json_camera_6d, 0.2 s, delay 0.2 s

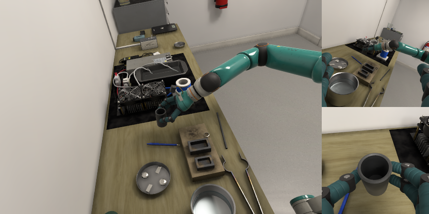R 5 35 807, -75 53 40, -7 -66 75, 38, tips 0 -28 145, 12 27 146, -12 27 146. L 244 178 311, -44 -49 75, 80 -60 7, 126, tips 0 75 145, 12 -74 147, -12 -74 147. Camera 663, -15 -74 -66
{"right": {"position": [0.005, 0.035, 0.807], "rotation": [-0.659, -0.535, -0.528, -0.068, -0.657, 0.751], "gripper": 0.038, "thumb": [0.000, -0.028, 0.145], "index": [0.012, 0.027, 0.146], "middle": [-0.012, 0.027, 0.146]}, "left": {"position": [0.244, 0.178, 0.311], "rotation": [-0.418, -0.629, -0.656, 0.797, -0.600, 0.067], "gripper": 0.126, "thumb": [0.000, 0.075, 0.145], "index": [0.012, -0.074, 0.147], "middle": [-0.012, -0.074, 0.147]}}

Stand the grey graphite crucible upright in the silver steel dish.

{"right": {"position": [-0.013, 0.094, 0.734], "rotation": [-0.657, -0.512, -0.553, -0.129, -0.646, 0.752], "gripper": 0.023, "thumb": [0.000, -0.016, 0.141], "index": [0.012, 0.017, 0.144], "middle": [-0.012, 0.017, 0.144]}, "left": {"position": [0.244, 0.178, 0.311], "rotation": [-0.418, -0.629, -0.656, 0.797, -0.600, 0.067], "gripper": 0.126, "thumb": [0.000, 0.075, 0.145], "index": [0.012, -0.074, 0.147], "middle": [-0.012, -0.074, 0.147]}}
